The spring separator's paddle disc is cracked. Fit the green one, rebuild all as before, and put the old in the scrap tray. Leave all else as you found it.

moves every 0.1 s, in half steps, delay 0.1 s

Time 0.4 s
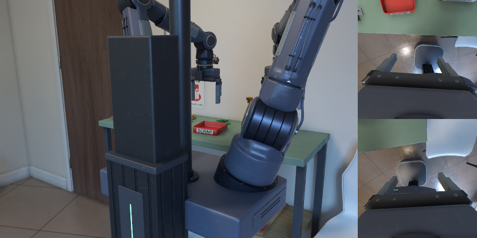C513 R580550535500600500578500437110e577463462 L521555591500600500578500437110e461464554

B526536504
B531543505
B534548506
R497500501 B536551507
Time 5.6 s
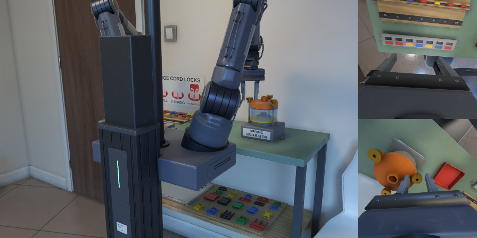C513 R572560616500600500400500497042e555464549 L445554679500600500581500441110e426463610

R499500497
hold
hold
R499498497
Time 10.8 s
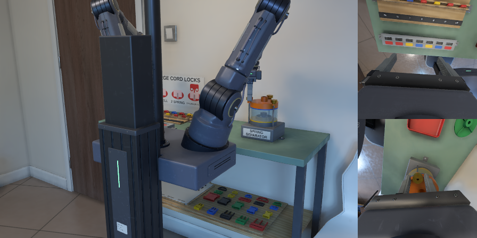C513 R572560616500600500531500595036e573470544 L445553679500600500581500441110e426463610

R501498498500610500500
R501498498500610500500
R499498497500612500500
R499500497500608500500
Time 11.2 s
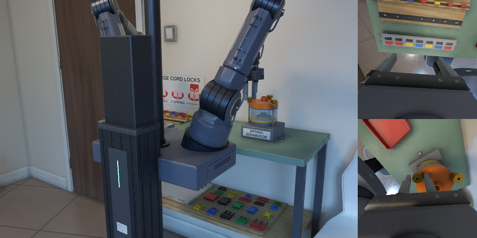C513 R572559616500600500591500540036e569468544 L445553679500600500581500441110e426463610

R499500497500608500500
R501498498500610500500
R501498498500610500500
R498498499500610500500
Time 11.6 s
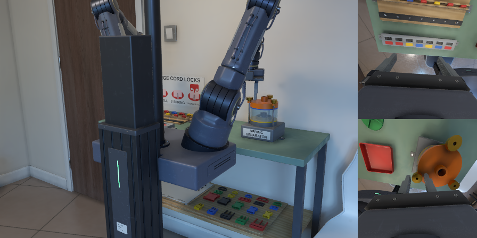C513 R572559616500600500592500460036e566467545 L445553679500600500581500441110e426463610

R498498499502612501500e492498503
R499500497502612501500
R501500496500612500500
R501498498500610500500
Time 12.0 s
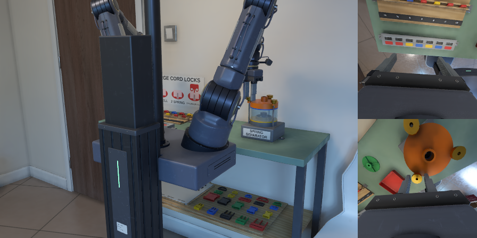C513 R572560616500600500531500405036e563466546 L445554679500600500581500441110e426463610

R498498499500610500500
R499500497500610500500
R499500497500612500486
R501498498500610500500
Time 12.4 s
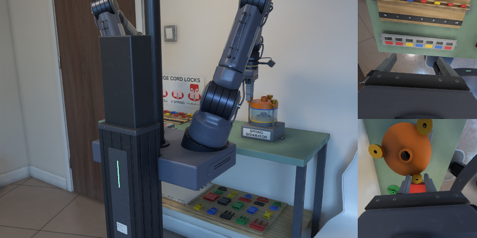C513 R572560616500600500451500413036e560465547 L445553679500600500581500441110e426463610

R501498498502594501500
R501500498502516501500
R499500497500434500500
R499498497500396500500
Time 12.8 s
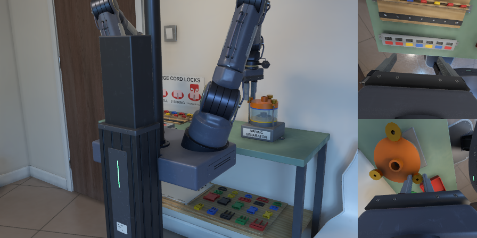C513 R572560616500600500423500436027e557464548 L445553679500600500581500441110e426463610

R499498497500390500500
R497498497500388500493
R497498497500388500500
R497498497500388500504
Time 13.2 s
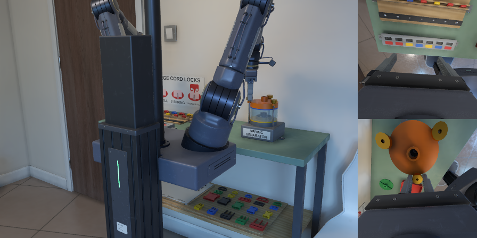C513 R572559616500600500495500400027e561465547 L445554679500600500581500441110e426463610

R498498495500388500500
R498498495500392500500
R498498495500390500500
R498498495500388500500
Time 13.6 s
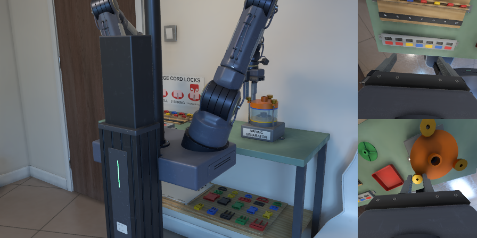C513 R572559616500600500571500429027e564466546 L445554679500600500581500441110e425463610

R498498495500388500500
R498498495498390499500
R498498493498390499500
R500498494498392499500
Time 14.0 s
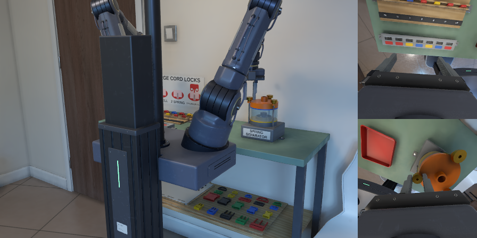C513 R572559616500600501599500517027e567468545 L445553679500600500581500441110e425463610

R500498496500392500500
R500498496500388500500e523512496
R500498496500386500500
R500498496500388500500
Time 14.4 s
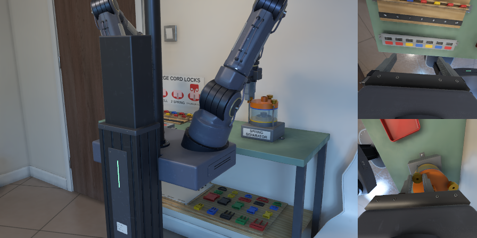C513 R572559616500600500562500579027e570469544 L445554679500600500581500441110e426463610

R500498496501392498500
R500498496501390498500
R500498496500390500500
R500498496500388500500
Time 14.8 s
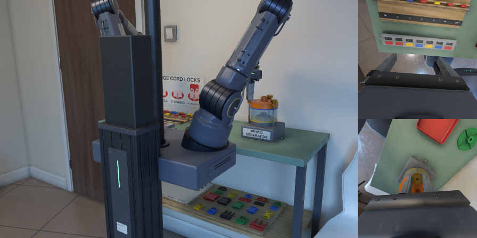C513 R572559616500600500484500599027e574471543 L445554679500600500581500441110e426463610

R498498495500388500500
R498498495500388500500
R500498496500398500510
R500498496500438500509
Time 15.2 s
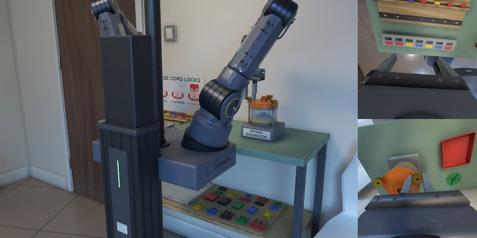C513 R572559616500600500416500554027e578474542 L445554679500600500581500441110e425463610

R500498496500478500500
hold
hold
hold
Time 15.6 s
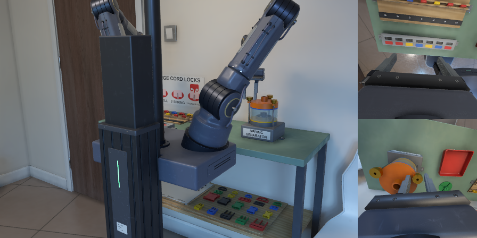C513 R572559616500600500407500538036e579474542 L445553679500600500581500441110e426463610

hold
R499500497
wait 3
R501498498500546500500
R501498498500592500500
R499498497500608500500
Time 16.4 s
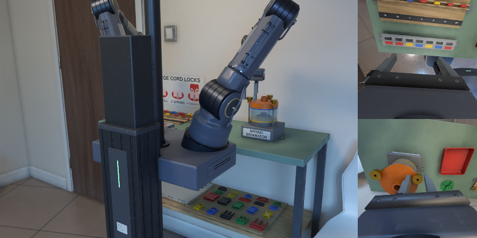C513 R572559616500600500414500550036e579474542 L445553679500600500581500441110e426463610

R499498497500612500500
R498500499500610500500
R499500497500610500500
R499498497500608500500
